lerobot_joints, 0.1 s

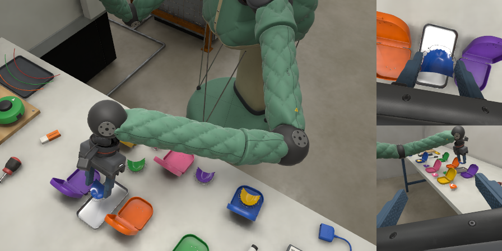R joints 39 19 -16 123 -82 71 -40, 636 -6 244, -3 100 -7, 95 5 29, 110. L joints 51 66 -32 97 -123 97 49, 807 649 89, 34 22 -91, 55 -84 0, 52. Torso joints 500. Camera 754 1113 867, -24 -57 -79, -92 39 1
{"right_j1.pos": 39.2, "right_j2.pos": 19.3, "right_j3.pos": -16.1, "right_j4.pos": 122.8, "right_j5.pos": -81.6, "right_j6.pos": 70.8, "right_j7.pos": -40.2, "right_grip.pos": 100, "left_j1.pos": 51.3, "left_j2.pos": 65.6, "left_j3.pos": -32.2, "left_j4.pos": 96.5, "left_j5.pos": -123.3, "left_j6.pos": 96.7, "left_j7.pos": 48.7, "left_grip.pos": 48, "t1.pos": 500.0}

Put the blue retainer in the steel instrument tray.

{"right_j1.pos": 39.1, "right_j2.pos": 19.3, "right_j3.pos": -16.1, "right_j4.pos": 122.8, "right_j5.pos": -81.5, "right_j6.pos": 70.8, "right_j7.pos": -40.2, "right_grip.pos": 100, "left_j1.pos": 49.2, "left_j2.pos": 65.8, "left_j3.pos": -32.6, "left_j4.pos": 95.9, "left_j5.pos": -123.8, "left_j6.pos": 94.1, "left_j7.pos": 48.7, "left_grip.pos": 44, "t1.pos": 500.1}
